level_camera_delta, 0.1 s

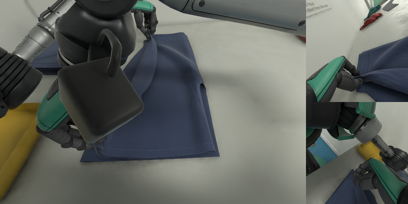R -119 214 100, 5 100 0, -97 5 -22, 0, tips 14 44 124, 21 59 126, 3 58 126, -13 53 121, -28 55 109. L -33 243 533, 15 99 8, -89 17 -43, 1, tips 16 -34 125, 21 -51 126, 6 -50 126, -12 -47 122, -27 -49 109. Base. Head 14 29. Camera 1070, -8 77 63, 100 10 0

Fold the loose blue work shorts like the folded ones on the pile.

R480520502501498496500t505531484i499482493m501490496r500500500l500500500 L497506500502500496499t503465484i498520491m499510494r500499500l500500500 B500500500 E499499
